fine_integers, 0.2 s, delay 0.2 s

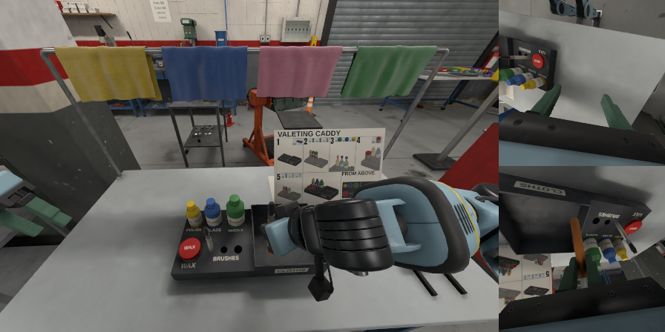R 409 -66 988, 54 31 -79, -42 91 7, 16. L 417 410 1022, 1 -36 -93, 0 93 -36, 75. Base. Camera 195 -5 1336, 79 -4 -62, -5 -100 0
40949,-6635,98810,-5081,24443,2668,1571,41722,41048,102247,18,30826,-5682,7513,0,0,0

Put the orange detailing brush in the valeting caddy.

41041,277,98554,-7663,22395,3724,992,41723,41042,102246,18,30823,-5691,7513,3,11,0
